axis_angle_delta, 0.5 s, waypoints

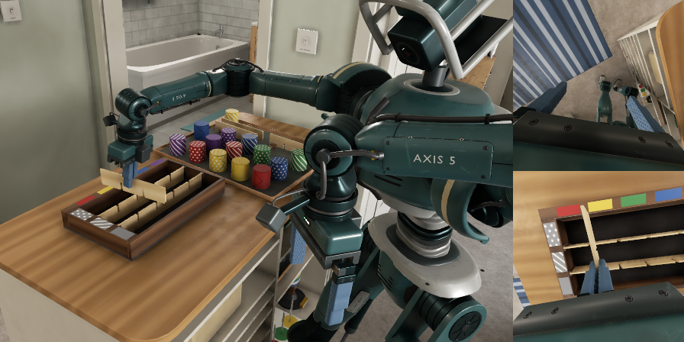R 591 -320 121, 10 -10 -99, -68 -73 1, 3. L 370 259 252, 0 0 -100, 0 -100 0, 110. Base. Camera 609 661 659, -30 -84 -46, -95 31 6

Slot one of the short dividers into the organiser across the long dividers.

right position: 1.7 0.8 -2.3; rotation: 0.02 -0.07 -1.00 5.2; gripper: 0.0
left position: 0.0 -0.1 0.0
